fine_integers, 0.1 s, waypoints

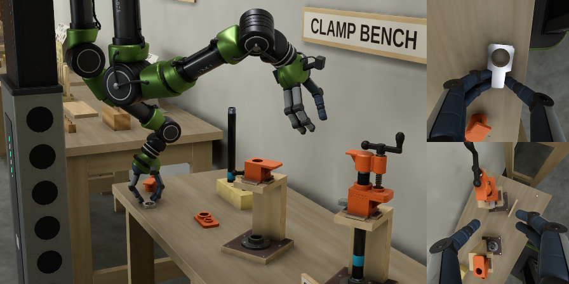R 408 -494 414, 33 -27 -91, -84 -52 -15, 61, tips 0 -40 146, 12 38 147, -12 38 147. L 255 226 17, 0 0 -100, -99 13 0, 21, tips 0 20 145, 12 -18 146, -12 -18 146. Base. Camera -356 -1674 736, 39 88 -26, 91 -41 0
40787,-49449,41449,25972,-15059,6554,6111,0,-3978,14580,1151,3837,14664,-1152,3848,14654,25466,22585,1657,20750,-23587,-9,2118,0,2002,14520,1151,-1829,14635,-1152,-1822,14633,0,0,0

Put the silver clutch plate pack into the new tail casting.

40804,-49462,41408,25901,-15058,6486,6215,0,-3971,14585,1151,3873,14668,-1151,3884,14658,25543,22597,1652,20908,-23542,35,450,0,1741,14528,1151,-1477,14632,-1152,-1587,14689,-15,-6,-6
